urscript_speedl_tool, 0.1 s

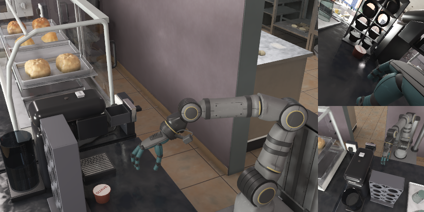R -40 736 951, -13 97 -20, -98 -15 -9, 45, tips 13 14 106, 18 69 106, 3 74 105. Camera 781, 0 48 88, 100 1 0

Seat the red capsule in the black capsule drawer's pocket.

speedl(in_tool([0.039, 0.052, 0.000, -0.31, 0.26, 0.57]), a=5)
rq_move(54)
set_thumb([0.000, 0.000, 0.000])
set_index([0.000, 0.000, 0.000])
set_middle([0.000, 0.000, 0.000])
